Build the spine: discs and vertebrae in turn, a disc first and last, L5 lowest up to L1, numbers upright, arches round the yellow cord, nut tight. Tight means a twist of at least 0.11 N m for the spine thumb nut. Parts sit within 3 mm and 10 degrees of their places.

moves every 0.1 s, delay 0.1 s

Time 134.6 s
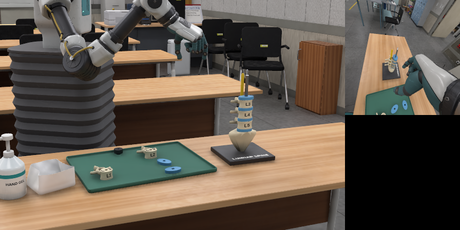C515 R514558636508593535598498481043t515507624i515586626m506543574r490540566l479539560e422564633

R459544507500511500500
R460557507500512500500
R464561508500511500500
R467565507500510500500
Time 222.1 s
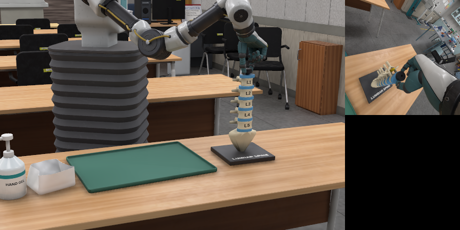C515 R563568646500600500549500587017t515524624i515568625m507544574r490541566l478539559e488547657

R498498501t500502500i500498500
R498498501500515500500t500507498i501493498m500500498r500500498l501500499
R499499501500535500500t501512497i502488497m500500497r500500497l501500497
R499499501500553500500t501513496i502487496m500500497
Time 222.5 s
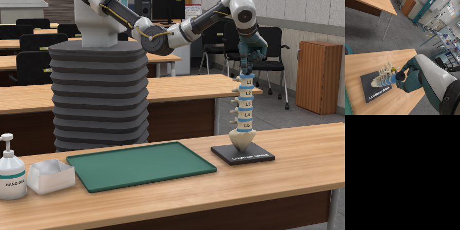C515 R562568646500600500555500583014t515526624i515567625m507544573r490541565l479539559e485550657

R498498501500562499500t502513497i502487497m500500497r500500497l501500497
R499498502500565499500i501486496m500500497r500500497
R499498502500565499500m500500497l501501498
R500498502500563500500m500500497r500500497l500500498
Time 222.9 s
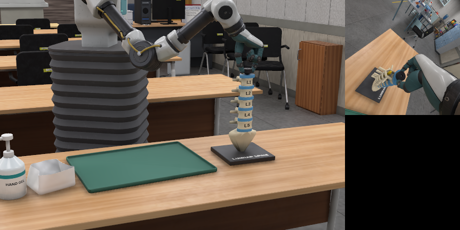C515 R562568646500600500598500521013t514527624i515566625m507544569r490540561l479539555e477564664

R499498502499563500500
R499498502499563501500m500500497r500501497l500500498
R499498502499565501500
R499498502500565501500m500500497r500501498l500501499
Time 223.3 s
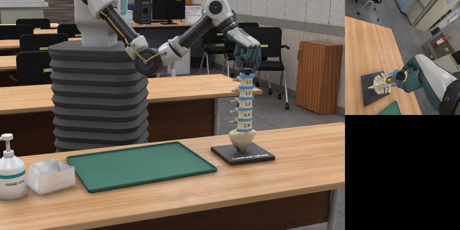C515 R562568646501600501583500444013t515527624i515566625m507544565r490541558l479540553e483566684

R499498502499566501500
R499498502499566501500
R500498502499566501500t502513497m500501499r500501499l500501499
R499497502499558500500
